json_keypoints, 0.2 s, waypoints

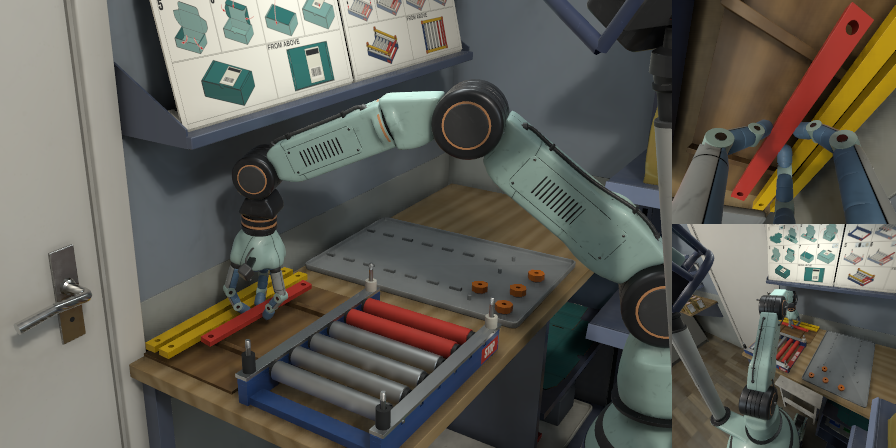R 599 78 893, 9 -3 -100, 97 -22 9, 26, tips 0 -23 147, 16 11 146, -17 11 146. Base. Camera -49 1118 1527, 40 -84 -37, -90 -43 -1
{"arm": {"points": [588.4, 81.5, 1012.5, 576.7, 83.4, 890.9, 621.1, 73.5, 895.1], "thumb": [0.0, -23.1, 146.9], "index": [16.4, 10.9, 146.0], "middle": [-16.6, 10.8, 145.5]}, "base": [0.0, 0.0, 0.000]}

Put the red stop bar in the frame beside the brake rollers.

{"arm": {"points": [562.0, 89.1, 1021.4, 565.0, 85.7, 900.5, 593.6, 75.4, 905.5], "thumb": [0.0, -16.5, 144.7], "index": [14.0, 6.5, 144.4], "middle": [-14.8, 6.7, 144.1]}}
